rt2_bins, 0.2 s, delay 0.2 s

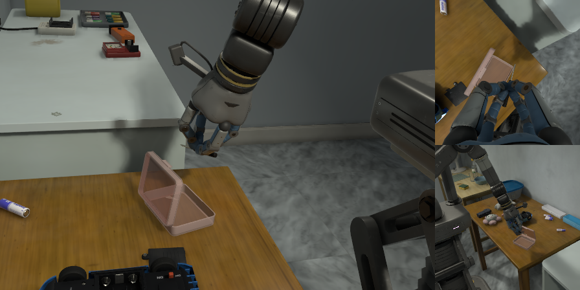R 205 383 118, 37 20 -91, 7 -98 -19, 6, tips 0 -8 122, 7 0 123, 0 12 122, -7 0 123. Camera -399 555 420, 85 -28 -44, -27 -96 8

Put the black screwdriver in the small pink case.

0 127 130 117 147 118 121 255 128 128 128 128 128 128 128 128 128 128 128 128
